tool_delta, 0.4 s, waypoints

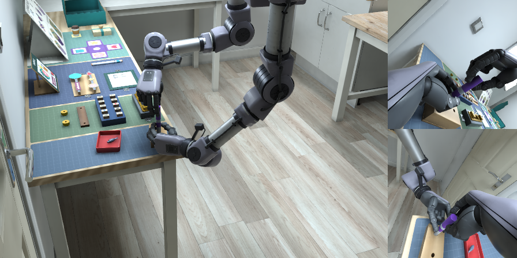R -120 725 1271, 6 99 -8, -17 -7 -98, 7, tips 14 34 124, 22 62 126, 5 51 124, -12 43 56, -28 40 51. L -116 779 1262, -34 0 94, 94 0 34, 14, tips 15 -30 125, 21 -59 125, 5 -59 125, -12 -43 56, -28 -40 51. Base. Camera 854, 0 53 85, 100 -1 0

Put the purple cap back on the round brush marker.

R500500501500500500513t500493500i501507500m500511501r500499503l500499502 L500500500500500500510t500505500i501492500m500493500r500501503l500501502
